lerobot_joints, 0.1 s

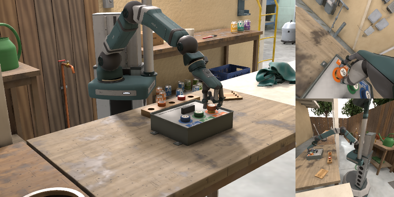R joints -48 39 75 30 -1, 516 525 82, 1 -1 -100, 66 75 0, 9, tips 2 30 124, 29 64 125, 7 45 69. Torso joints 491. Base. Camera 1771 571 511, -93 -21 -30, -21 98 -3
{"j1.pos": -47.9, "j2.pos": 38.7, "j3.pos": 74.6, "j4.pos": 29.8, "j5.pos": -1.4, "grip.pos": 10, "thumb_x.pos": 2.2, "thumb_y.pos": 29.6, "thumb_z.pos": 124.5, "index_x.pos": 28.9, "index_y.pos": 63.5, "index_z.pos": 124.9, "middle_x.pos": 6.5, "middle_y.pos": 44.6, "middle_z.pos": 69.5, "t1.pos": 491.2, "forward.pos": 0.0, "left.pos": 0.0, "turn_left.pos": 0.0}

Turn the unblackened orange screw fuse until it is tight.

{"j1.pos": -47.9, "j2.pos": 38.7, "j3.pos": 74.6, "j4.pos": 29.8, "j5.pos": -1.4, "grip.pos": 0, "thumb_x.pos": 16.2, "thumb_y.pos": 37.6, "thumb_z.pos": 122.5, "index_x.pos": 19.9, "index_y.pos": 55.5, "index_z.pos": 121.9, "middle_x.pos": 6.5, "middle_y.pos": 44.6, "middle_z.pos": 68.7, "t1.pos": 491.3, "forward.pos": 0.0, "left.pos": 0.0, "turn_left.pos": 0.0}
